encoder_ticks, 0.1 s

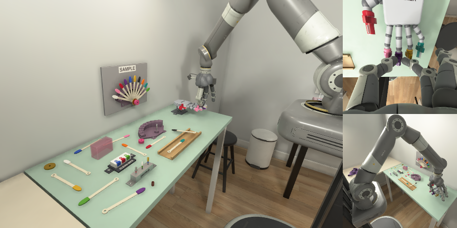R joints -12 38 -27 103 6 49 44, 603 -105 96, 1 -6 -100, 16 -98 7, 9, tips 0 -18 175, 30 98 175, 0 14 177, -30 98 174. Torso joints 757. Camera 63 788 423, 61 -70 -37, -74 -67 6
1916,2479,1744,3220,2113,2611,2548,9,0,-18,175,30,98,175,0,14,177,-30,98,174,757

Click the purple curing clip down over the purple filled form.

1907,2453,1731,3216,2089,2645,2547,26,0,-26,175,30,119,162,0,23,178,-30,116,164,757
